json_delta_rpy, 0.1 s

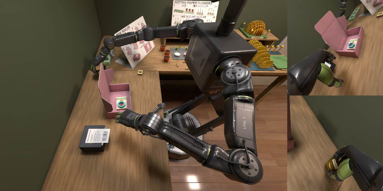R 675 -262 856, 3 0 -100, 93 35 3, 45, tips 15 16 124, 22 75 126, 4 76 125, -12 69 121, -27 72 110. L 486 231 925, 11 -12 -99, -69 71 -16, 77, tips 15 -1 124, 21 -93 125, 4 -93 125, -13 -93 122, -27 -94 107. Base. Camera 476 556 1533, -11 -63 -77, -99 14 2

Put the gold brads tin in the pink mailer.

{"right": {"position": {"x": -8.1, "y": 0.5, "z": 23.6}, "grip": 0.31}, "left": {"position": {"x": 0.3, "y": -0.1, "z": -0.2}}}
